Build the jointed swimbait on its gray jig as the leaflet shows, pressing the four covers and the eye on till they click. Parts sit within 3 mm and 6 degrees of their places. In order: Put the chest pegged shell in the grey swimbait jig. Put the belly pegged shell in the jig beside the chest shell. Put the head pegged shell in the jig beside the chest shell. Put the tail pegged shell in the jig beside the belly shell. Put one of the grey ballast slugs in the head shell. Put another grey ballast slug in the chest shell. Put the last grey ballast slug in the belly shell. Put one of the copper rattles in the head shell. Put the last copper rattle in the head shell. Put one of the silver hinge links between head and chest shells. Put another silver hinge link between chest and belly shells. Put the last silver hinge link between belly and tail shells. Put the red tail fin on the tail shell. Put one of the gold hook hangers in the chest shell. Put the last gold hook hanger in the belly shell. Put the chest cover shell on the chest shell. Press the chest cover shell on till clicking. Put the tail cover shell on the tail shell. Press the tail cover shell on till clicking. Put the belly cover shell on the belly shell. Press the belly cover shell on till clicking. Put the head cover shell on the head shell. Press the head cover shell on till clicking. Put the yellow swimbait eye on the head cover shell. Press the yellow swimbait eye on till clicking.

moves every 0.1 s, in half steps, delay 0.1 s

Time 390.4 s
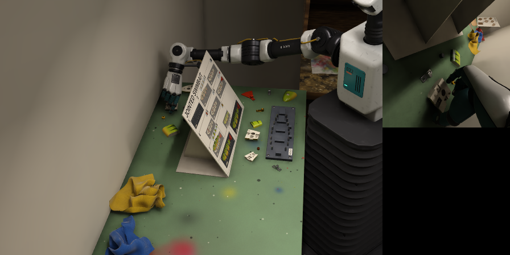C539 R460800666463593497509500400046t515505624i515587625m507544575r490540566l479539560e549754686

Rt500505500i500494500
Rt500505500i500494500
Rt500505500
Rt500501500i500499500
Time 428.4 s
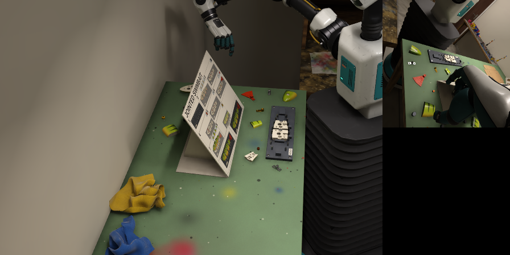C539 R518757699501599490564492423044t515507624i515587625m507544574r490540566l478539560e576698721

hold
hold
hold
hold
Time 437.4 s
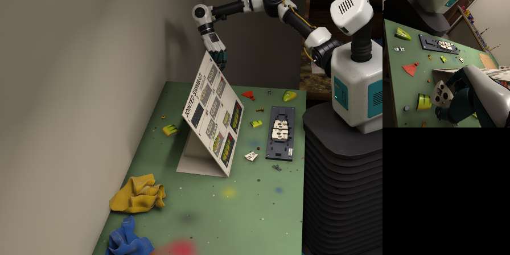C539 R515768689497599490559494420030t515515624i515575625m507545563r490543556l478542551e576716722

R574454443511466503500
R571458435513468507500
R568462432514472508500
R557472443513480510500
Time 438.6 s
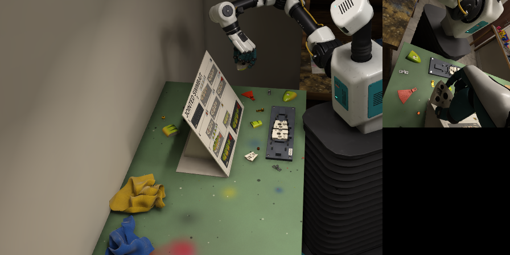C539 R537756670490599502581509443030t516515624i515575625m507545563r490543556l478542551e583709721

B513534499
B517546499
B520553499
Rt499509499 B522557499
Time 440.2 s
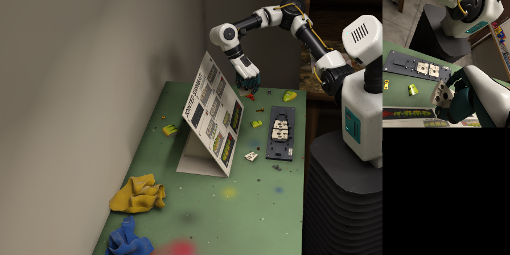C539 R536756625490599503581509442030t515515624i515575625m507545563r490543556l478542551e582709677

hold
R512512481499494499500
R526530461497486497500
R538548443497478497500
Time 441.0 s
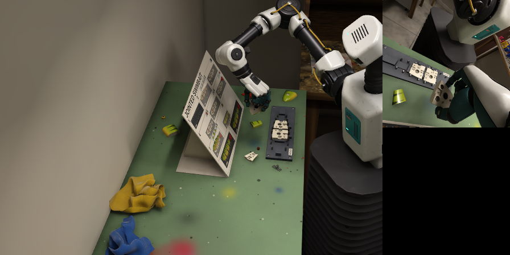C539 R547772609494600496592504460030t515515624i515575625m507545563r490543556l478542551e576704671

R566560439483476500500
R565556443480478500500
R558552453482482502500
R540548469487490502500
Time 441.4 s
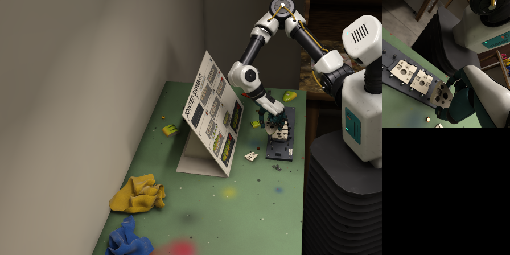C539 R560785597496599483597500475030t515515624i515575625m507545563r490543556l478542551e570704667

R524542484493494502500
R510524493
hold
hold
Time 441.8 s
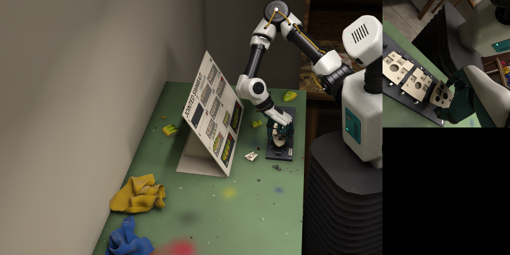C539 R564792594496598479598500479030t515515624i515575625m507545563r490543556l478542551e567705666

hold
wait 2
R500498497
hold
R501498499
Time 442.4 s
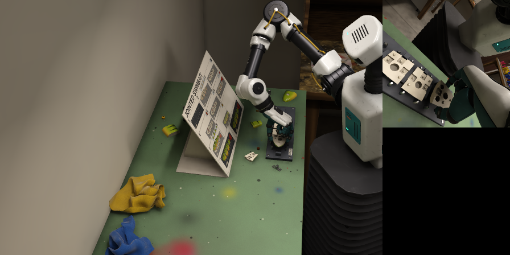C539 R564792594496598479598500479030t515515624i515575625m507545563r490543556l478542551e567705666

Rt501508500
hold
R501498499
R503502497499500499500
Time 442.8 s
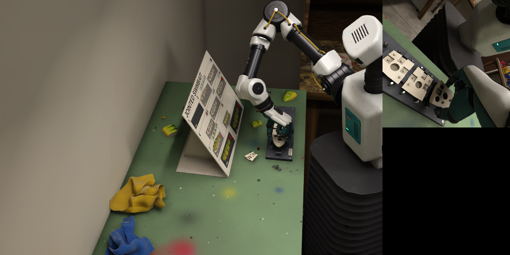C539 R564792594496598479598500479030t515515625i515575625m507545563r490543556l478542551e567705666

R503504494497500500500
R503506494497502500500
R503506497
R503506497
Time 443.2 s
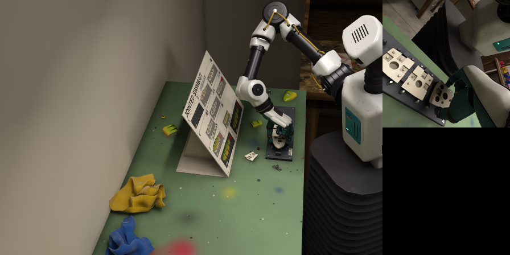C539 R564794593496597477598499478030t516515625i515575625m507545563r490543556l478542551e566706666

R501506499
R501506499
R501504499
R503504500
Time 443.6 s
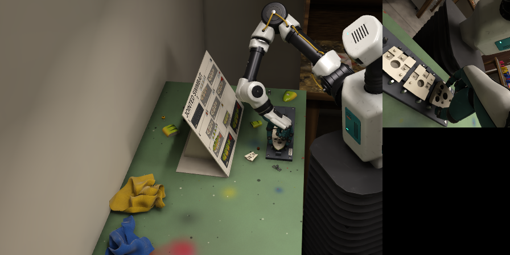C539 R564796593496597477598499478030t516515625i515575625m507545563r490543556l478542551e565707665

R504504501
R503504500
R503504500
R501504499
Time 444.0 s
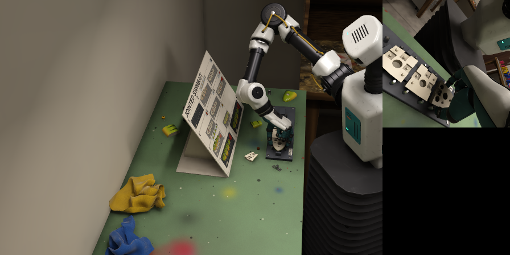C539 R564797594496597477598499478030t515515625i515575625m507545563r490543556l478542551e565708666

R501504499
R501502499
R503502497
R503502497
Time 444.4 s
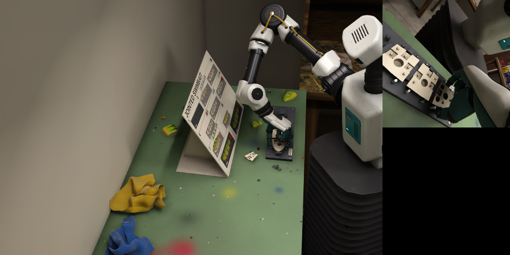C539 R564798594496597477598499478030t515515625i515575625m507545563r490543556l478542551e565708665

hold
R501498499
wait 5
Rt500504499i500496499
Rt501500500i500499500
Rt500498500i500502500
Rt500496500i500504500
Rt500493500i500509500m500499503r500499502l500499501
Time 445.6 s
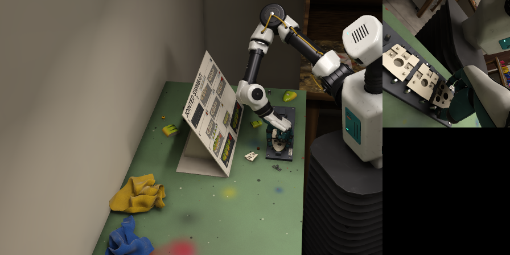C539 R564798594496597477598499478032t515514625i515576625m507545563r490543556l478542551e565708665

Rt500493500m500499507r500497503l501497503
Rt500494500m500498507r500498506l500499504
Rm500499507r500499504l500499503
R504494498m500500505r500500503l500500506
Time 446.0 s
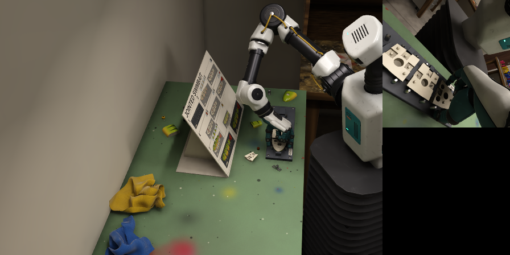C539 R564799594496597477598499478042t515507625i515584625m507543569r490540560l478540554e564708665

R504488498t500502500r500500502
R501478499t500503500r500500502
R501466499t500503500m499500501r500500502
R501458499r500500502
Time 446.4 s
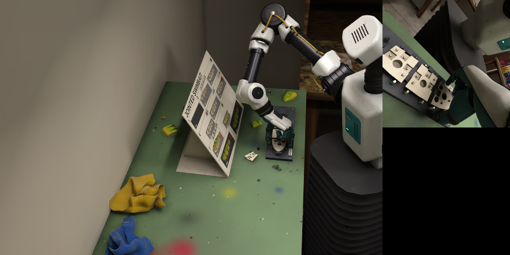C539 R564796594496597477598499478042t515508625i515584625m507543573r490540563l478539559e567707667

R503454497r500500502
R501462499r500500502
hold
R501494499
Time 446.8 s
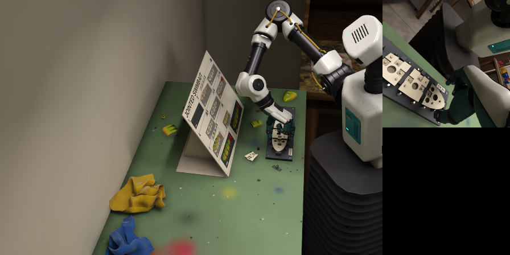C539 R564788594496597477598499478040t515509625i515584625m506543574r490540566l478540559e570706669

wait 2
Ri500501500
Rt500495501i500506501
Rt500488500i500514500
Rt500482499i500518499
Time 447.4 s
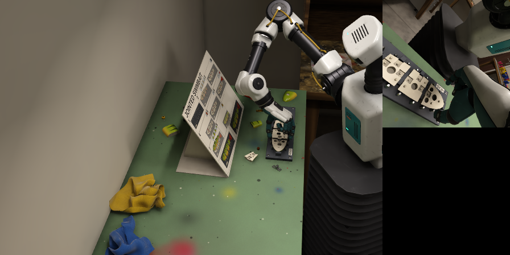C539 R564788594496597477598499478045t515506625i515588626m506543574r490540566l478540559e570706668

Rt500484498i500515498
hold
Rt500496499
hold
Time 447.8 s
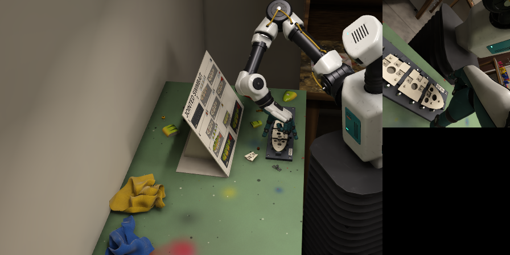C539 R564788594496597477598499478071t515488623i515604624m506543574r490540566l478540559e570706668

hold
R484494488497510503500t500511501i500488501
R464492477496522504500
R447492469494534506500t500513501i500488500
R434496465492542506500t500509497i500489490
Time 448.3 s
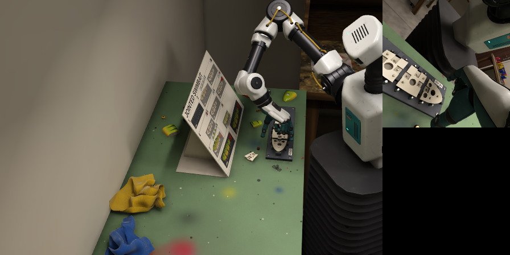C539 R559787591492597476595500468055t515498624i515593626m506543574r490540566l478540559e569704667

R426498465489548506500t500511491i500488484
R427500469489548506500t501513483i501489484
R434510473490544507500t501510485i500498492
R446522479490538507500t500504491i501497496
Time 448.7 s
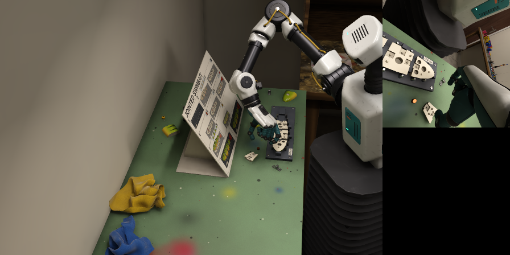C539 R543788584480594474579500439033t516513613i516578609m506543574r490540566l478540559e568706667

R469532487493524504500t499500499i500501500
R487536493497512503500t500501501i501497499m501500499r500500499l501500499
R497522497t500503499m501500500r500500501l501499500
R501506499t500502500i500497499r500500499
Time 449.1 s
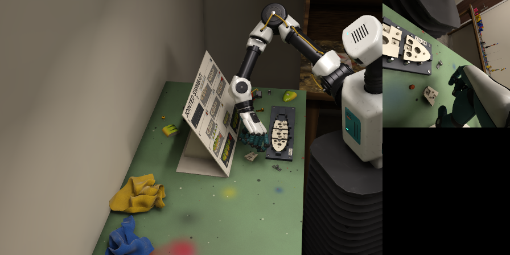C539 R536795582474593475569500427030t516515609i516577608m506543573r490540566l479540559e565708666

R504498498t501502498i500499500m500500501r500500501
Rt500500499i500498499r500500499
Rt500499499i500501500r500500501
R501508499t500500499i500501500
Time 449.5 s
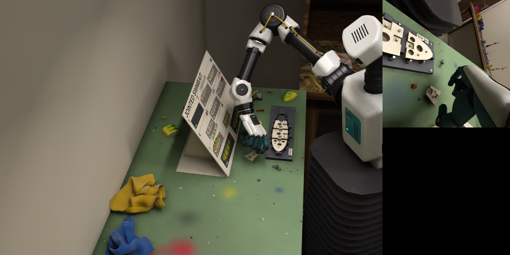C539 R536795582473593475569500427027t516518607i516575607m506543574r490540566l479539559e565709666

R501518499500502500500
R501526499
R503530497
R503530497
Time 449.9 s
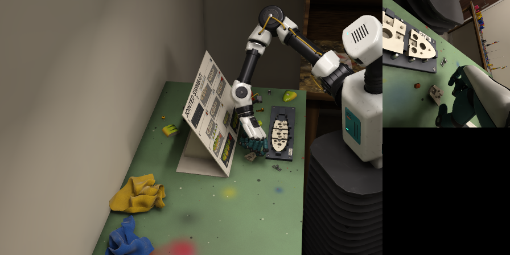C539 R536800582473593475568500427027t516518606i516576608m506543574r490540567l479539559e563710665

R503526500
R503518500
R501510499
R503504497
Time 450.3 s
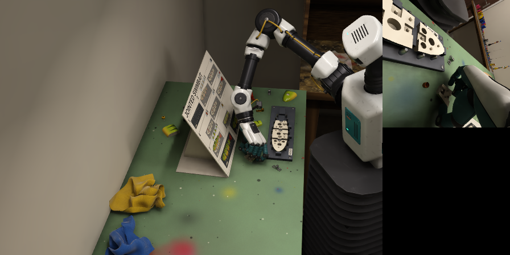C539 R536805582473593475568500427027t516518606i516576608m506543574r490540567l479539559e560711663

hold
hold
Rt500505500i500495500
hold
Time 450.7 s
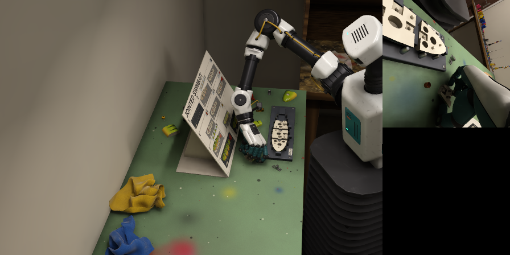C539 R536806582473593475568500427026t516518606i516575607m506543574r490540567l479539559e560711663

hold
Rt501502500i501495500
Ri501495500
hold
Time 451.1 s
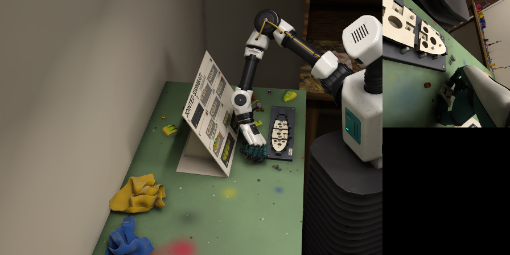C539 R536806582473593475568500427019t517523606i517569607m506543574r490540567l479539559e560711663

Rt499496500i500496500
Rt499500500i500499500r500500499
Rt500504499i500498499m500500498r500500498l500501498
Ri500498499m500500497r500500497l500500497
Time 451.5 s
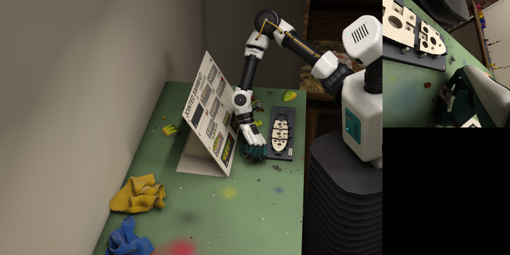C539 R536806582473593475568500427018t516522606i517566607m506543574r490540566l479539559e560711663

Rt501505499i501497499m500500497r500500497
Rt500502500m500500497r500500497l500500497
R501496499t500501500i500497500m500500497r500500497
R501492499m500500497r500501498
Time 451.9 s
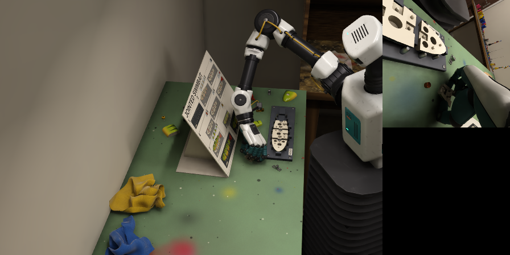C539 R536806582473593475568500427016t517524607i518567607m506543570r490540562l479539555e560711663

R501484499l500501499
R501472499
R503462500
R503456500
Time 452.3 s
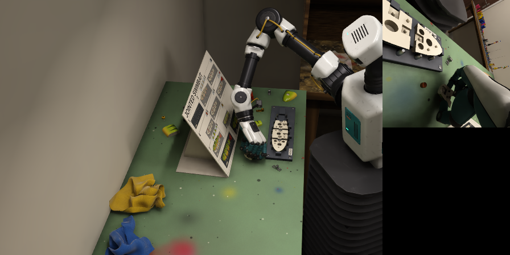C539 R536801582473593475568500427016t517524607i517567608m506543568r490541561l478540554e563710665

R503456500
R503470497
hold
hold
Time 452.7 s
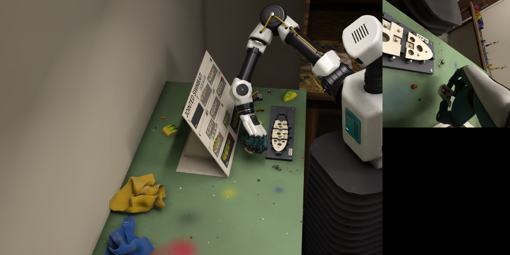C539 R536795582473593475568500427016t517524607i517567608m506543568r490541561l478540554e565709666

hold
R503476500
R507456498499496501500
R525452499499482501500
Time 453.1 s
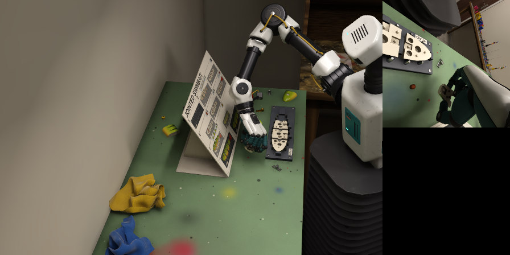C539 R536791582473593474569500428016t517524607i517567608m506543568r490541561l478540554e567708668

R544460500501468501500
R550466503501462501500
R547472503501462501500
R538478503500468500500
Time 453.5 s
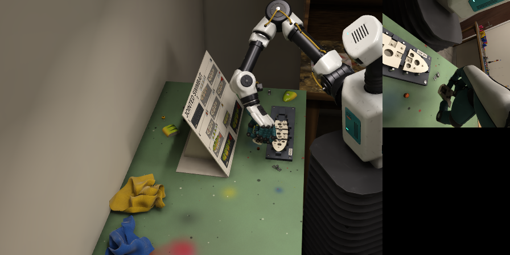C539 R546784582479593468585501447016t517524607i517567608m506543568r490541561l478540554e569705667

R526482502501478499500
R514488500501488499500
hold
hold
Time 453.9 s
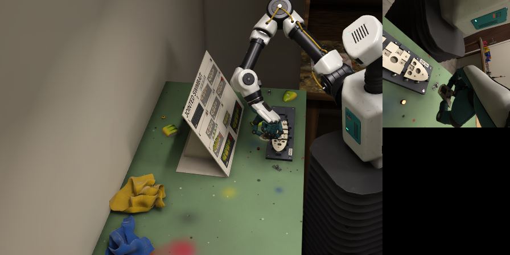C539 R549782583483593467590501456016t517524607i517567608m506543568r490541561l478540554e570702666

hold
B499497495
B498489482
B496479463
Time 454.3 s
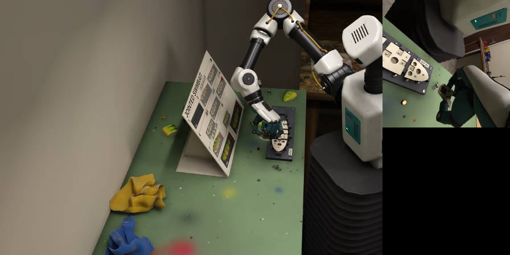C539 R549782586482593468589501454016t517524607i517567608m506543568r490541561l478540554e571702669

R502498507497500500500 B493470448
B491464439
B492464440
B493468447
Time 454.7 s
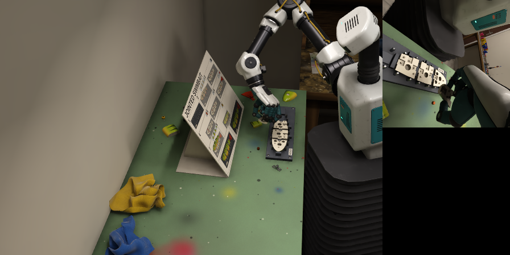C539 R553782616477592469580500440016t517524607i517567608m506543568r490541561l478540554e588703694

B495478461
B497490481
hold
hold
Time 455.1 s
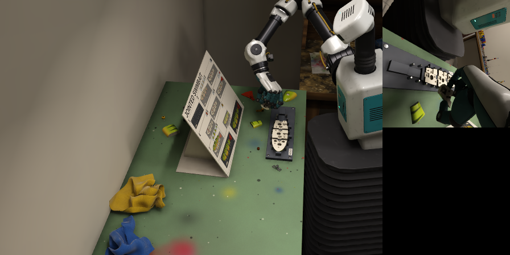C539 R556782628475593472576500435016t517524607i517567608m506543568r490541561l478540554e596701703

hold
R500498506500500500500
hold
hold
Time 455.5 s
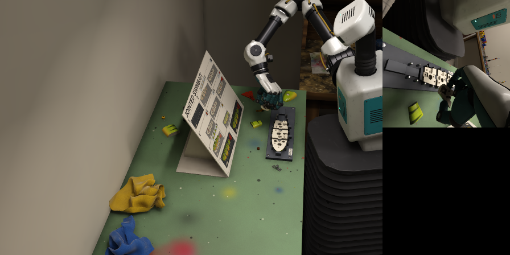C539 R556782628475593472576500435016t517524607i517567608m506543568r490541561l478540554e597703703

hold
hold
R517506502500486500500
R534514511500472500500
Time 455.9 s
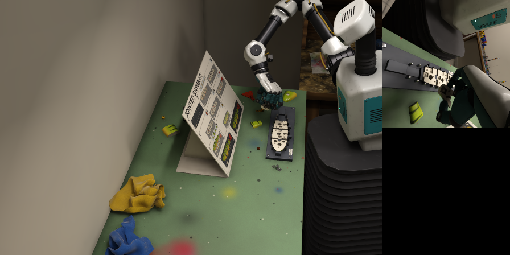C539 R557783628476593471578500437016t517524607i517567608m506543568r490541561l478540554e596703703

R548520516501460499500
R557524516501452499500
R556526517501448499500
R546528516501452499500
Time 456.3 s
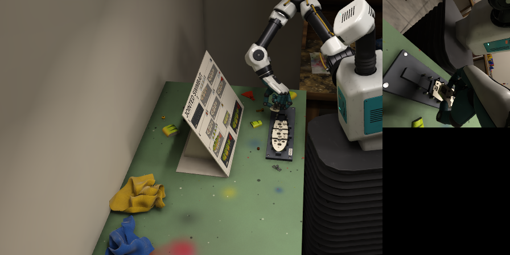C539 R568788632487593465594500466016t517524607i517567608m506543568r490541561l478540554e594704703

R530538512500468500500t499501499i501496498r500501499
R516544507500486500500i501497498
R507530501500496500500
hold
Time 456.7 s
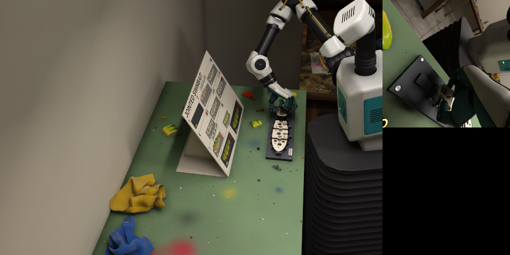C539 R572797634493593463598500480016t516524606i518567607m506543568r490542560l478540554e589705701

hold
hold
R501498499499500499500
R500502500489502500500
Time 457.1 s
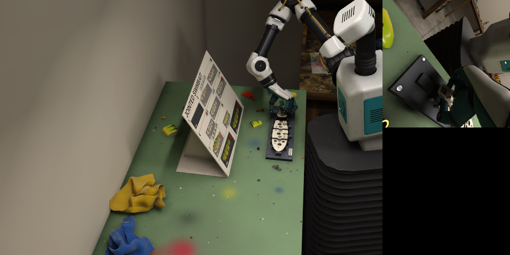C539 R572797634493593463598500481016t516524606i518567607m506543568r490542560l478540554e589705701

R500506500479504502500
R503506500477502503500
R503506500486502503500
R503506497493500502500
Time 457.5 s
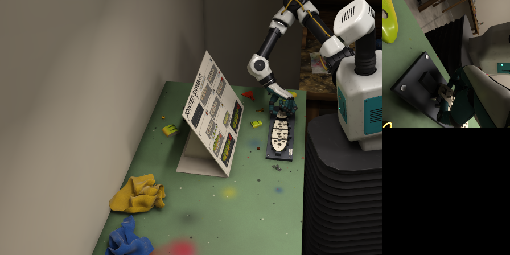C539 R572798634491587451598498479016t516524606i518567607m506543568r490542560l478540554e595715708

R501506496
R500504497500500500500
R501504499
R503502500503500500500
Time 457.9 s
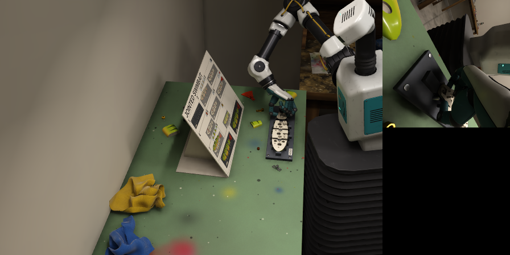C539 R572800633491586450598498479016t516524606i518567607m506543568r490542560l478540554e594716708

R503502500507500498500
R501502499514500497500
R501502496517500497500
R501502496518500498500
